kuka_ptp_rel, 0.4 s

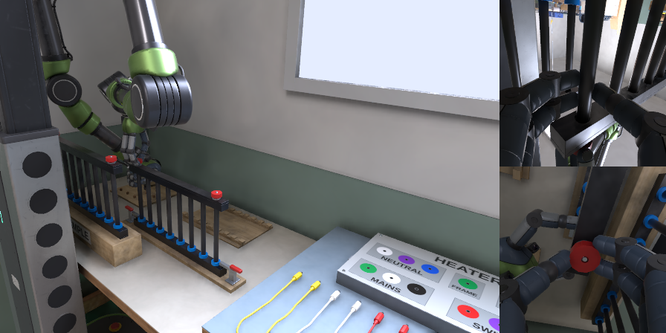R joints -73 -37 129 -33 -70 -122, 189 -55 250, -1 0 -100, -94 -34 1, 16, tips 0 -17 144, 12 18 146, -12 15 145. L joints -17 -1 47 95 -85 135, 191 -50 175, -76 -65 0, 65 -76 0, 8, tips 0 15 145, 12 -10 146, -12 -9 146. Torso joints 836. Base. Camera -420 -995 619, 73 59 -34, 64 -77 3

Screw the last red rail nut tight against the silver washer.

R: PTP_REL {A1 -1.32, A2 8.13, A3 -4.23, A4 -3.59, A5 -29.39, A6 30.27}
R: GRIP(1.5)
L: GRIP(0.0)
